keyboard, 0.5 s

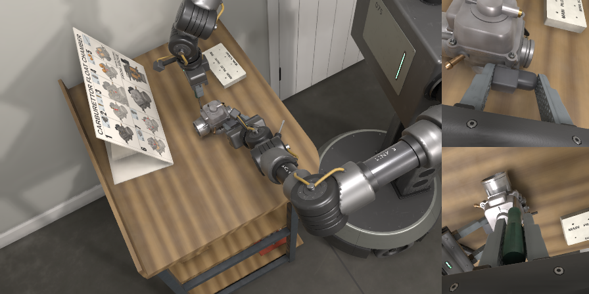R -191 1027 781, 0 100 0, -38 0 92, 20. L -97 1155 741, -40 57 72, 87 0 49, 50. Base. Camera 1989, -10 86 49, 99 12 0

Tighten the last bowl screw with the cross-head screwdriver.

R> a6 w4 q61 x10 L> x9
